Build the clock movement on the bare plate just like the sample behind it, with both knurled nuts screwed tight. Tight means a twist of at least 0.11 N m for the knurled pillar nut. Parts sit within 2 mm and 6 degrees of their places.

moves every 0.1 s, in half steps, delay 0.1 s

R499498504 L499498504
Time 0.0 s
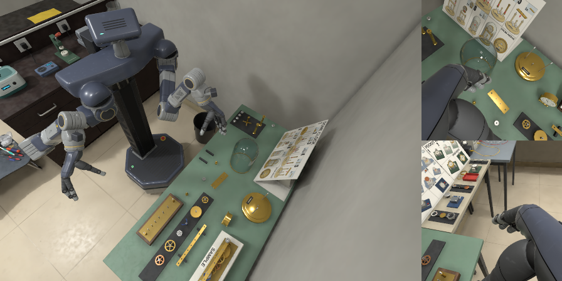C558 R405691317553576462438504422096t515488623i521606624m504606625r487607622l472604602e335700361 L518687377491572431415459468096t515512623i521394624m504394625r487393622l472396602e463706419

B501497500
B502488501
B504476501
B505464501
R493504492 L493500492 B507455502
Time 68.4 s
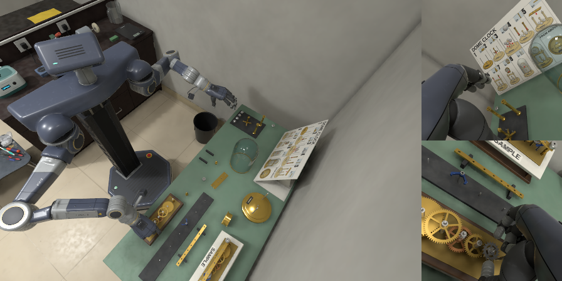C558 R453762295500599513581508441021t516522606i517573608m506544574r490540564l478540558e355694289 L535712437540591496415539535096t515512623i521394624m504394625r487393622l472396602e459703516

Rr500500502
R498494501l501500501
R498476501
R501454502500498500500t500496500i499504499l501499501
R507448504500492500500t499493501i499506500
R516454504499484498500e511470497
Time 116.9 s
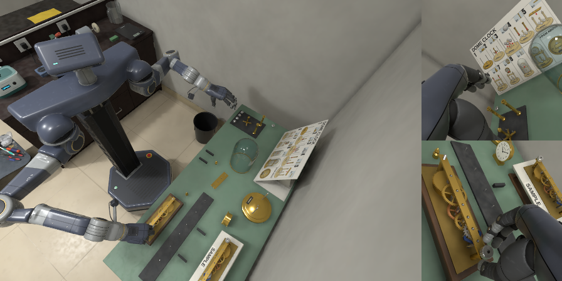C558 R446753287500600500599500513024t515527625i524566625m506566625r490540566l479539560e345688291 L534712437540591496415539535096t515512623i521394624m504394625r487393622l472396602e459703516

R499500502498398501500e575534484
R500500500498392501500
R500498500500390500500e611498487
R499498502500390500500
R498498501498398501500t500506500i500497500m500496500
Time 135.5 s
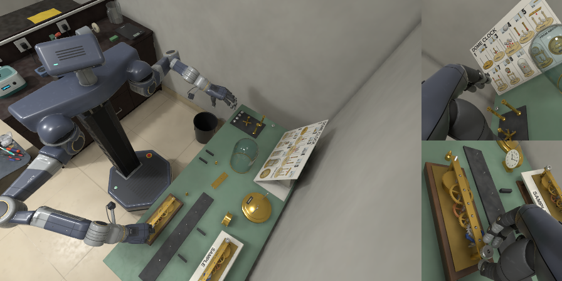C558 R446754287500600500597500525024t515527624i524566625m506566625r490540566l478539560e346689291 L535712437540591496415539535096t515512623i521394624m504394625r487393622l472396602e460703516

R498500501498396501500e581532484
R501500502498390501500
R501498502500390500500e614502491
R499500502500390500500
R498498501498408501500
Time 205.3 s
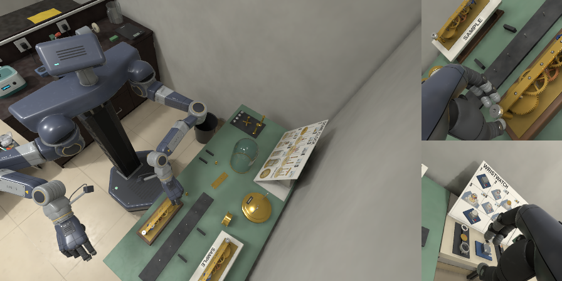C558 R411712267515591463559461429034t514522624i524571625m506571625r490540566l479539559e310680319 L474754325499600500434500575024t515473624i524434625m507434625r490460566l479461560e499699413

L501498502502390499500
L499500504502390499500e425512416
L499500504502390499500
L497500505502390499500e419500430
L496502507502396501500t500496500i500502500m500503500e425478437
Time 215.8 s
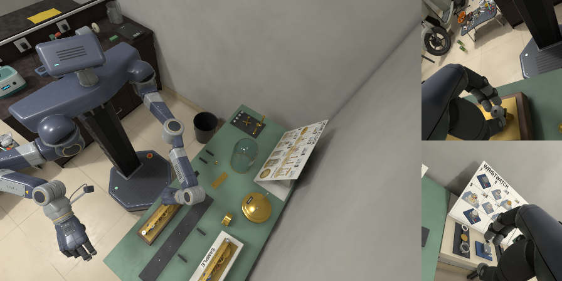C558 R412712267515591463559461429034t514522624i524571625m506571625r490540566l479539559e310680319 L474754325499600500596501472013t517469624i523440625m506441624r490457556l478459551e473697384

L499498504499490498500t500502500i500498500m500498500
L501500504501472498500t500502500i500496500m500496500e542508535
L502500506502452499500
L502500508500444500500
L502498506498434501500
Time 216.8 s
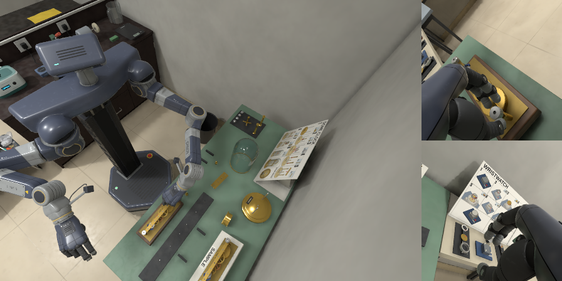C558 R411712267516591463559461429034t514522624i524571625m506571625r490540566l479539559e310680319 L474754325500600501570500571023t516473624i524435625m506435625r490460560l479461554e501705420

L499498502498418501500r500500502l500500502
L499498502500422500500r500500502l500500502
L499498502500424500500e505480503
L499500502500424500500r500500502l500500502
L499500502500422500500r500500502
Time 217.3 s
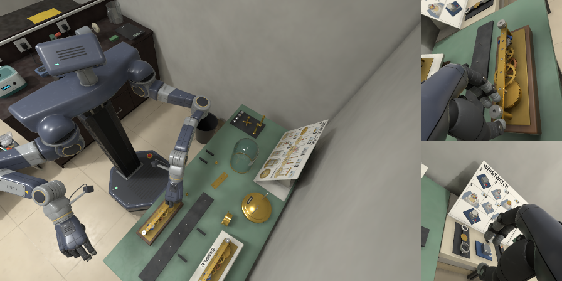C558 R411712267516591463559461429034t514522624i524571625m506571625r490540566l479539559e310680319 L474754325500600500509500600024t515473624i524434625m506434625r490460564l479461558e504701425

L500498500500414500500
L501498502500406500500e475498439
L501498502500400500500
L501500502500394500500e453500412
L501500502502390499500
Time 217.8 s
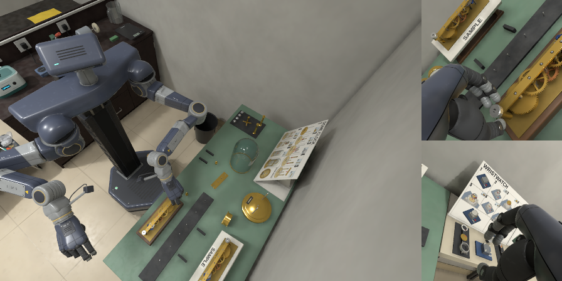C558 R411712267515591463559461429034t514522624i524571625m506571625r490540566l479539559e310680319 L474754325499600500434500575024t515473624i524434625m506434625r490460566l478461559e499700413

L501498502502390499500
L499500504502390499500e424510414
L497502505502390499500
L497500505502390499500e419500430
L498502507502396501500t500497500i500503500m501503500e424476435
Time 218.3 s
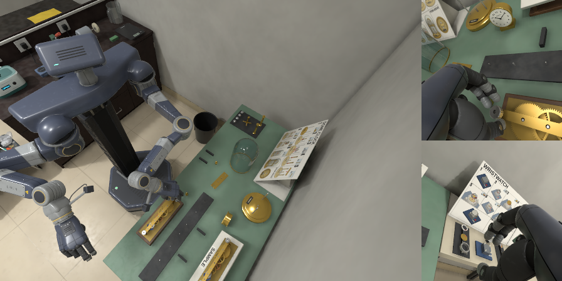C558 R411712267515591463559461429034t514522624i524571625m506571625r490540566l479539559e310680319 L474754325500600499402500482024t515473624i524434625m506434625r490460566l478461559e481703391

L499498504502434501500t500495500i500505500m501505500
Lm500505500e481484485
L499498504500500500500t499500500i500501500m500501500
L499498504500510500500t500496499i500502499m500502499r500500499
L499498502500544500500t501490497i499504499m500504498r500500497l501500498
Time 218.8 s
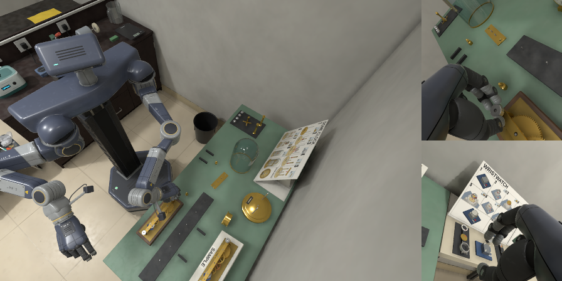C558 R411712267515591463559461429034t514522624i524571625m506571625r490540566l479539559e310680319 L474754325500600500422500438016t515469625i524438625m506438625r490460566l478461559e471698383

L501498502498584501500i499504499e563492544
L501498504498604501500i499505498r500500497l501499497
L501498504500608500500t500491497m499505498r500500497e574482565
L501498502500608500500t500489497i499506498l501500498
L499498502500608500500r500500497l500500498e565486579
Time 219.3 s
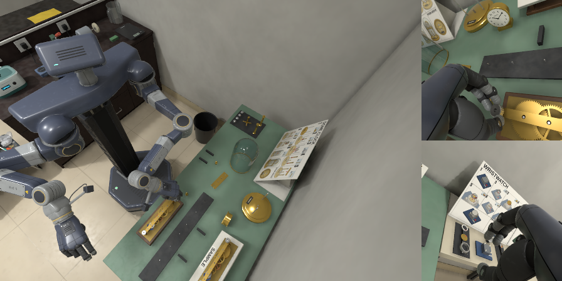C558 R411712267516591463559461429034t514522624i524571625m506571625r490540566l479539559e310680319 L474754325500600500400500506013t516467624i523438625m506440625r490460562l479460556e486696395

L499498502498608501500t500488496m500505498l500500498e561486586
L499498502498608501500i499507498r500499497l500500498
L499498502498600501500l500499498e540494578
L498498501499592502500e530484564
L496498501501586502500r499499498l500499498
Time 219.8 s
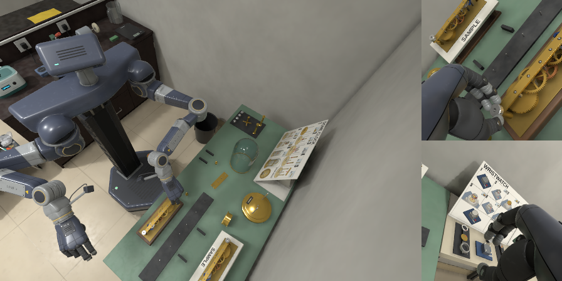C558 R412712267516591463559461429034t514522624i524571625m506571625r490540566l479539559e310680319 L474754325501600500451500587013t515467624i523438625m506440625r490459558l479460553e501693416

L497498503501578502500e513500536
L498498501499572502500
L498498501498570501500m500506498r500498499l500499499
L499498502498570501500
L497498503498572501500
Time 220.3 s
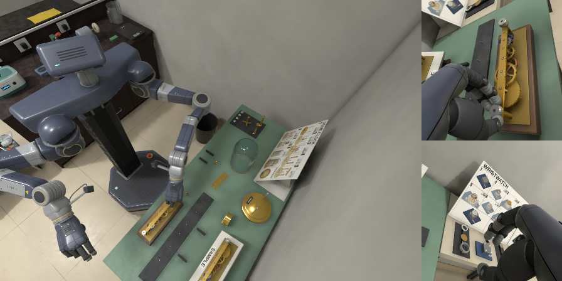C558 R412712267515591463559461429034t514522624i524571625m506571625r490540566l479539559e310680319 L474754325500600501521499598013t514467624i523439625m506440625r490458556l478459551e504695424

L496498501500578500500
L498498501500588500500e466548443
L499498502500598500500
L497500503500602500500
L497498503500600500500
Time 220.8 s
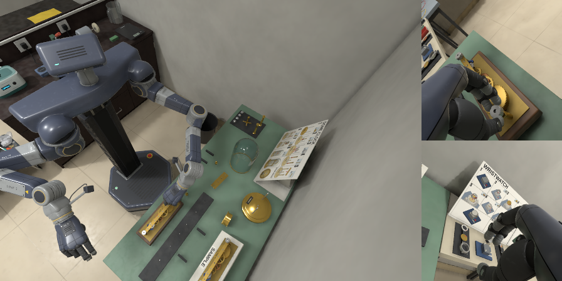C558 R412712267515591463559461429034t514522624i524571625m506571625r490540566l479539559e310680319 L474754325500600500583500555013t515468624i523440625m506441625r490457556l478458551e498706413

L497498503500582500500
L497498503499562498500
L497498505501552498500
L497498505501550498500
L497498503501538498500
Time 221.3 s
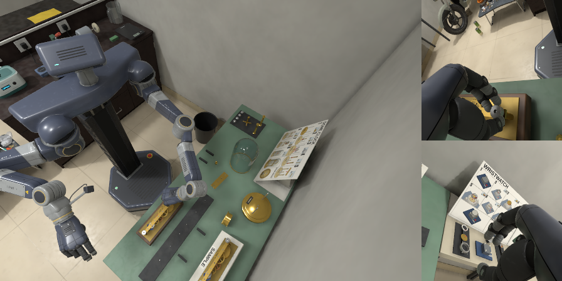C558 R412712267515591463559461429034t514522624i524571625m506571625r490540566l479539559e310680319 L474754325499600499599501489013t516468624i523440625m506441624r490457556l478458551e482700392

L497498505501518498500
hold
Lt498485496i499505499m500502499
hold
Lt499493498i500503499m500501499
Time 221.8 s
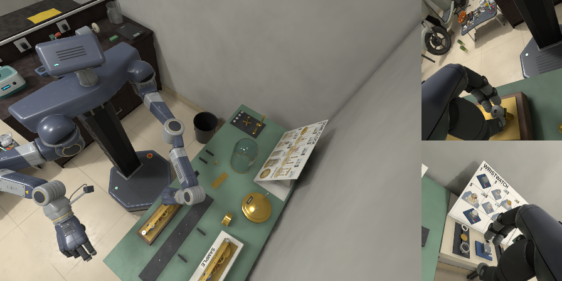C558 R412712267515591463559461429034t514522624i524571625m506571625r490540566l479539559e310680319 L474754325499600500596501472013t516469624i523440625m506442624r490457556l478458551e473697384

L497498505501498498500t501500500i500500499m500501500
L497498505501496498500t500502500i500499500m500499500
L497498505499496498500t500502500i500497500m500497500
L500498506500482500500t499502499i500497500
L502500506500460500500i500498500e561516551
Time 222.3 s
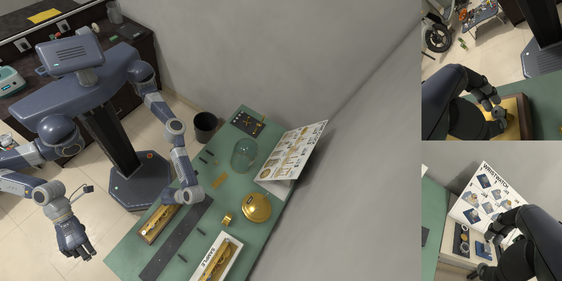C558 R411712267516591463559461429034t514522624i524571625m506571625r490540566l479539559e310680319 L474754325500600500597500475019t517472625i523437625m506440624r490457556l478458551e475697385

L502500506500446500500m500499500
L502498506500440500500t500499500m500497500r500501502l500501501
L501498504500426500500t499500501i500499501m500496501r500504504l501503503e562524580
L499498502500410500500i500498501m501496501r500501505l500501504
L499498504500402500500r500501503l500501503
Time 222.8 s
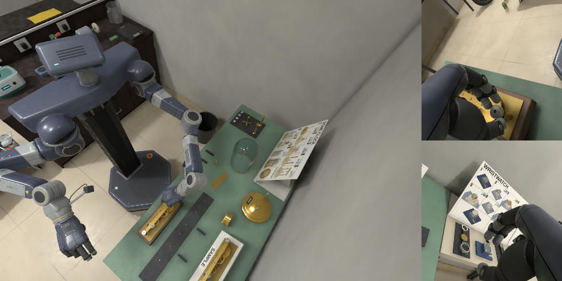C558 R411712267516591463559461429034t514522624i524571625m506571625r490540566l479539559e310680319 L474754325500600501591499541023t516473624i523435626m506435625r490460559l478460553e495705409

L499496504498402501500r500499505l501501506e540508584
L499498502498408501500
L499498502498414501500
L499500502500420500500r500500502
L499500502500424500500
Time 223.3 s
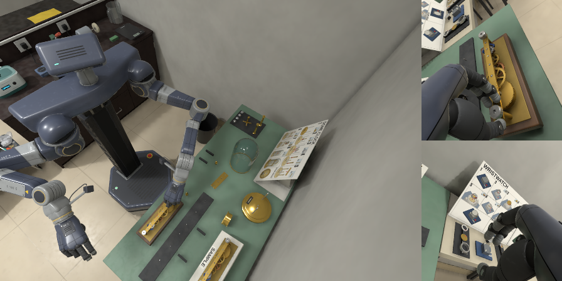C558 R411712267516591463559461429034t514522624i524571625m506571625r490540566l479539559e310680319 L474754325500600501530499595024t515473625i523434626m507434625r490459565l479461559e503703425

L499498502500424500500r500501501
L499498502500424500500r500501501
L500498500500418500500
L500500500500410500500
L498500501500402500500e472502433
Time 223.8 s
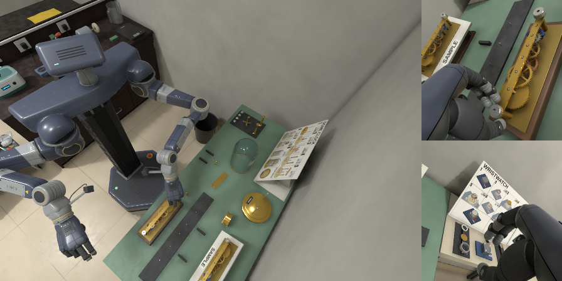C558 R411712267516591463559461429034t514522624i524571625m506571625r490540566l479539559e310680319 L474754325500600501457499590024t515473625i523434626m507434625r490460566l479461559e501700418

L501498502500396500500
L501498502499392498500e446508410
L499500502502390499500
L499500504502390499500e427508411
L499500504502390499500
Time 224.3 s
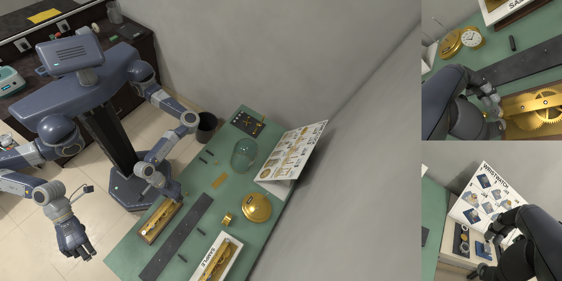C558 R411712267515591463559461429034t514522624i524571625m506571625r490540566l479539559e310680319 L474754325499600499403499523024t515473625i523434626m507434625r490460566l479461559e491702401

L499498504502390499500
L498502507502390501500e422486434
L497502505502412501500t500494500i500506500m500504501e436468448
L499496502500458500500
Lt500494500m500505500
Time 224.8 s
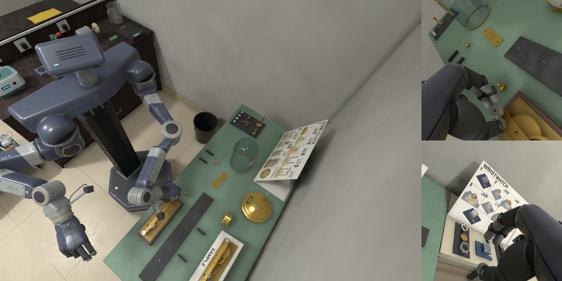C558 R411712267515591463559461429034t514522624i524571625m506571625r490540566l479539559e310680319 L474754325500600500422500438019t515470625i523437626m507436626r490460566l479461559e472700384

L499498504500504500500t500497499i500503499m500501499
L499500504500524500500t500493497i499504498m499502498r500500497l500499498
L499500502500560500500t500496498i500502499m500500499l500500497e541492525
L501498502500586500500t500494499i499505499m500503500r500500497
L501498504498596501500t499493498i499507498m500504499r500500497l501500498e568484553
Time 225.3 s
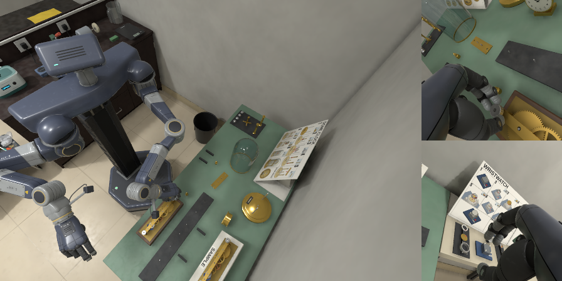C558 R411712267516591463559461429034t514522624i524571625m506571625r490540566l479539559e310680319 L474754325500600500407500463014t516467624i524438626m506438625r490460563l479461557e475699386

L499498504498598501500t498491498r500500497l501499498
L499498504500598500500t497489497i499506498m500505498r500500497l501499498
L499498502500598500500t497487496i499507498r500500497l500499498e559486570
L499498502500598500500t497487496i499508498l500500498
L499498502500598500500t497487496r500499497l500500498e548490577
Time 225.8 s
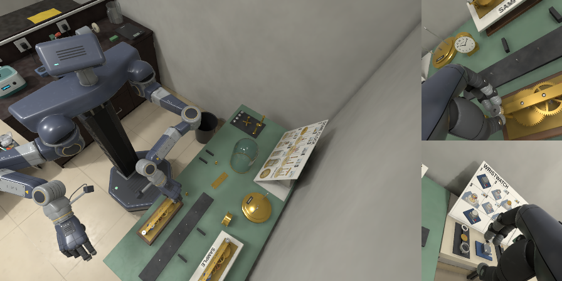C558 R411712267516591463559461429034t514522624i524571625m506571625r490540566l479539559e310680319 L474754325500600500414500552012t518467624i524439626m506440625r490460559l479460554e493695403

L499498502499598502500t496488496l500499498
L499498502498580501500t494489497e529496560
L499498502498542501500t493491497i499507498r499499499
L501498502t492492497i499506498m500504498l500499499
Lt493494498i499504499m500503499r500498499
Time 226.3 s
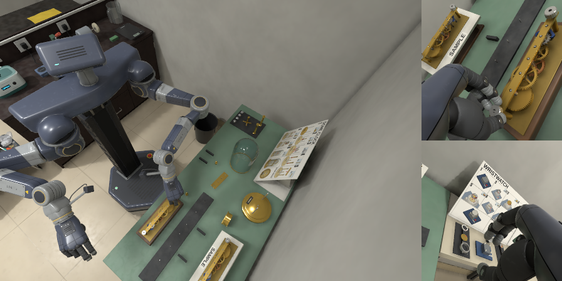C558 R411712267516591463559461429034t514522624i524571625m506571625r490540566l479539559e310680319 L474754325500600500463500593012t519466624i524440626m506439625r490459557l479459552e502693419

Lt495494498
Lt498496499i500502500m500501500r500499500
L499498502500498500500t501499500i500501500m500501500r500501500
L499498502500496500500t501501500i500499500m500499500
L499500502500496500500t500502500i500498500m500497500
L499500502500476500500t500503499i500496499m500496499
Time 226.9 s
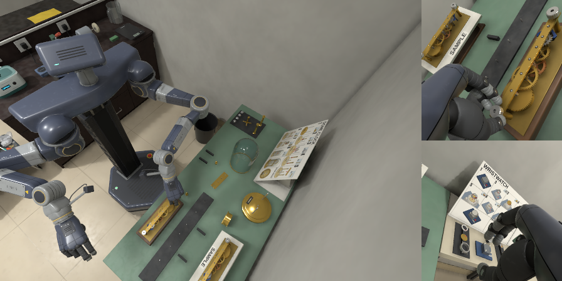C558 R411712267515591463559461429034t514522624i524571625m506571625r490540566l479539559e310680319 L474754325500600500461500592015t517469625i524439626m506438626r490458556l478458551e502693419

L499500502500434500500t499506500i500493500m500494500r500501502l500501501e476502449
L499498502500402500500t499505500i500495500m500496500r500503503l501503503
L500498500500390500500t498503500i500497500r500501506l501502505e446508410
L501500502499388498500
L501498502501388498500r500500503l500500502e428510413
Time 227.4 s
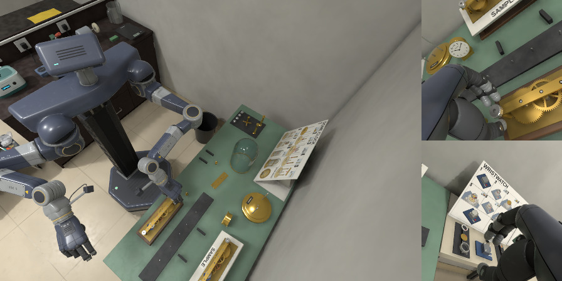C558 R411712267515591463559461429034t514522624i524571625m506571625r490540566l479539559e310680319 L474754325499600500409499542027t516474624i524432626m506432625r490460561l479461555e495695405

L497498505502406499500r500500502l500500502
L495500504502442499500r500500502
L495502504502472499500r500500502l500500502
Lr500500502l500500502
Lr500500502
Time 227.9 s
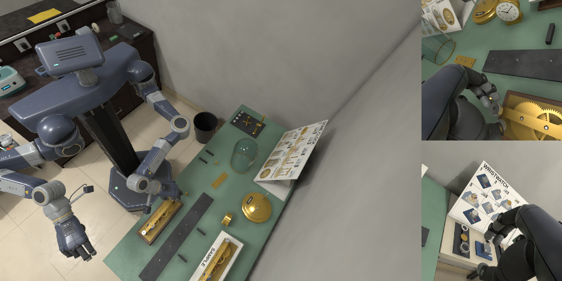C558 R411712267516591463559461429034t514522624i524571625m506571625r490540566l479539559e310680319 L473754325500600500401500483027t515474624i524432626m506432625r490460564l479461558e481698390

Ll500500502
Lt500496500i500506500m501505500
hold
Lt500496500i500506500m500505500
Lt500496500i499501499m500501500
L499500502
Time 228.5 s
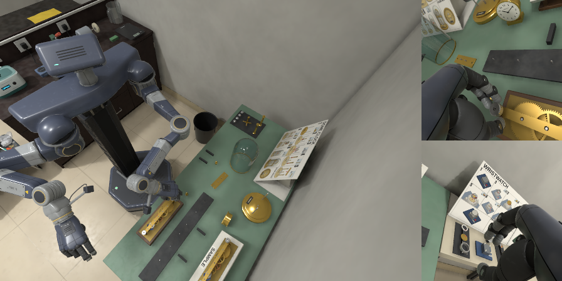C558 R411712267515591463559461429034t514522624i524571625m506571625r490540566l479539559e310680319 L473754325500600501401500484019t515470624i524436626m507436626r490460566l478461560e481698390

Lt500497500
Lt500496500
Li501500500
Lt500498500i501500500
Lt501491497i499505499m499506498r500500499l501500499
Lt502480492i498511496m499512495r500500497l501500497
Lt502478491i498512496m499512495
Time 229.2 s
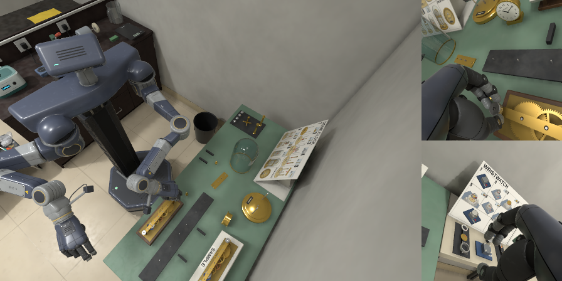C558 R411712267516591463559461429034t514522624i524571625m506571625r490540566l479539559e310680319 L473754325500600501401500484013t516465624i524436625m506437625r490460565l479461559e481698390

L501498502498506501500t502482493i498510497m500510496r500500497l501500497
L501496502498520501500t502481493i498511497r500500497l501500497
L501498504499530498500
L501498502499534498500t502478491i498512496m500511495r500500497l500500498
L501498502500536500500r499500497l500500498e523490522
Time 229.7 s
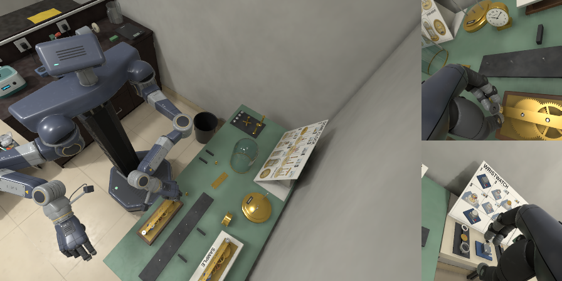C558 R411712267516591463559461429034t514522624i524571625m506571625r490540566l479539559e310680319 L473755325500600500400500500011t517464624i524437625m506439625r491460561l480461555e484698393

L499498502500536500500i498512496l500500498
L499498502498534501500t500474488i498514495m500511495r500499498l500499498
L498498501498534501500t499472487i498516494m500511495
L498498501500536500500t498473487l500499499
L500496500500536500500t496473487r499499499l500499499e520490523
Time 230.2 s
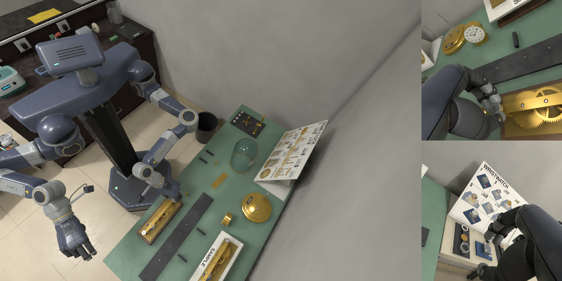C558 R412712267516591463559461429034t514522624i524571625m506571625r490540566l479539559e310680319 L473755326500600500405500532010t520463624i524437625m506440624r491460557l479460552e490696399

Re499506498 L500496500498536501500t495474488
L500496500498536501500
L498496501500530500500t494474488r500498499l500499499
hold
hold
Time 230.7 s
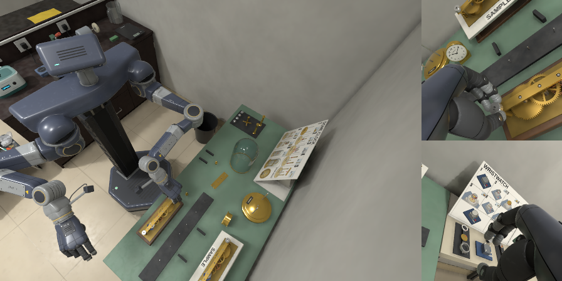C558 R412712267516591463559461429034t514522624i524571625m506571625r490540566l479539559e310681319 L474755326500600501418500558009t521463623i525437625m506440624r490458556l478458551e496695406

L498496499498516501500t492474488e508494512
L498498501498530501500
L498496501498536501500
L498496499499536502500
L498496499499536502500t494474487m500508496e514494527
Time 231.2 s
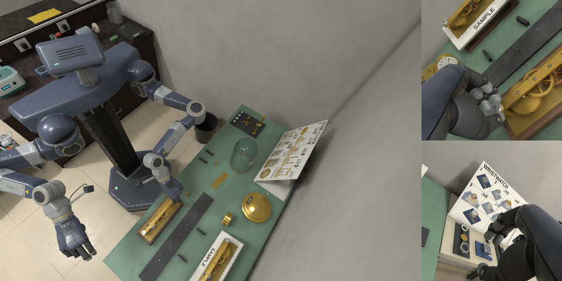C558 R412712267516591463559461429034t514522624i524571625m506571625r490540566l479539559e310681319 L474755326500600500434500575009t517463624i525436625m505442624r490457556l478458551e499694412

L497496497498538501500
L495496497500538500500
L495496497498536501500
L495496497498536501500
L495496497498538501500t494473488i497517494m501506498e508494520
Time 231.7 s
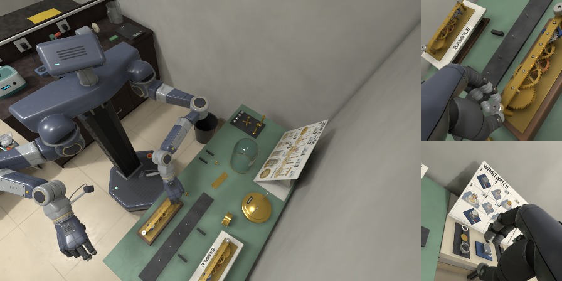C558 R412712267515591463559461429034t514522624i524571625m506571625r490540566l479539559e310681319 L475755326501600500458500591009t515463623i525436625m505443623r490457556l478458551e502694418

L491496498499538502500t502475489i497519494
L488498502501534502500t507489496i497514495
L489500505501522502500t502505502i499502499m499503498
Lt501512504i500495501m499502498
Lt501513504i501494501m499501498
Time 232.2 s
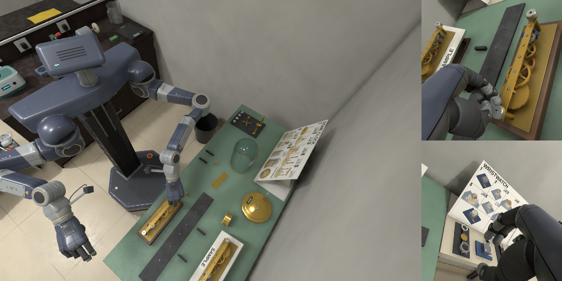C558 R411712267516591463559461429034t514522624i524571625m506571625r490540566l479539559e310681319 L475754325501600499483501599000t505448616i523440624m506442624r490457556l478458551e504693422

Lt501514505i501493501m500499499
Lt502513504i501494500m500498499
Lt507524506i500492500m501490501r500502504l500502504
Lt509529506i499496500m501487501r500501504l500501503
Lt512528505m501489502r500502507l501502506
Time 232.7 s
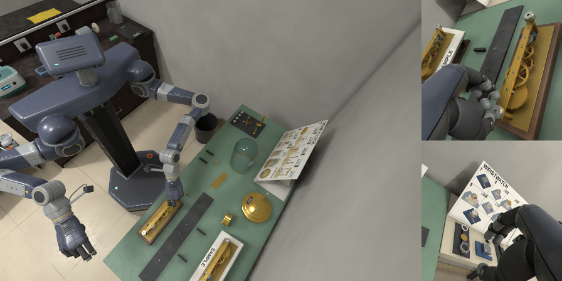C558 R411712267516591463559461429034t514522624i524571625m506571625r490540566l479539559e310681319 L474754326500600499484501599020t507466621i525429625m506435624r490458558l478459553e504693423

Lt507511502m500496501l501500503
Lt502498501m500500501r500500503l500500503
Lt499493500r500500502l500500502
Lr500500502
Lr500500502
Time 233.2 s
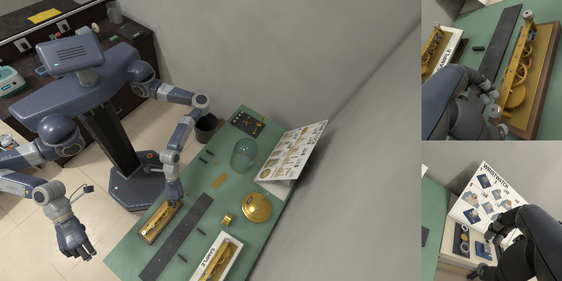C558 R411712267516591463559461429034t514522624i524571625m506571625r490540566l479539559e310681319 L474754326500600500484500599036t515479625i524428625m506428625r490459564l478460558e504694423

Ll500500501
L499498504500494500500t500496500i500504500m500504500r500500501l501501501
L499500504500464500500t500496499i500502499m500502499
L499500502500432500500t501486497i499507499m500507498r500500498l501500499e485494458
L498498501500418500500t500497500i500501500m500502500r500501500l500500501
L498496501499418498500t501490498i500505499m500505499r500500498l500500499
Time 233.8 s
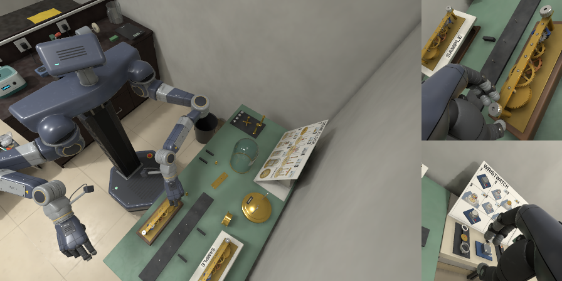C558 R412712267516591463559461429034t514522624i524571625m506571625r490540566l479539559e310681319 L474755326499600500459500591025t515472623i523432625m506432624r490460566l479461559e502693419

L498498501499440498500t500506502i501498501m500498501r500500501l500500501
L498498501499468498500
L499498502502488499500
hold
L499498502500500500500
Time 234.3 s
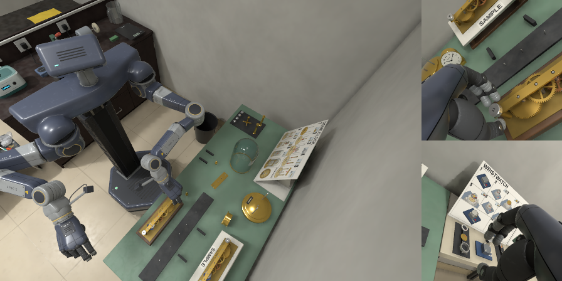C558 R411712267515591463559461429034t514522624i524571625m506571625r490540566l479539559e310681319 L473754326500600500423500564026t515473625i524432626m506432625r490460566l479461560e497695408

Lt500494500i500505500m500504500
Li500506500m500505500
L501500504t500494500i500506500m500505500
Lt500495500i500506500m501500500
Lt500495500i499501500m500499500
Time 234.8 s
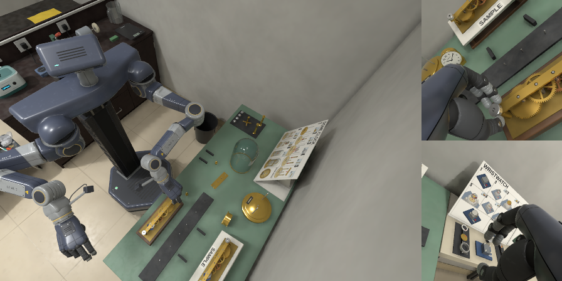C558 R411712267516591463559461429034t514522624i524571625m506571625r490540566l479539559e310681319 L474754325500600500423500564016t515468625i524437626m506436626r490460566l479461560e497695408

Lt500499499i499503499m500501499
Lt501489496i498508497m499507498r500500499l500500499
Lt502478491i498515495m499513495r500500497l500500497
L499500502500502500500t503471487i497518493m499516493
L499498504500514500500r500500497l501500497e505494509
L499498504500530500500m500514494r500500497l501499498
L501498504500538500500t501473488l501499498
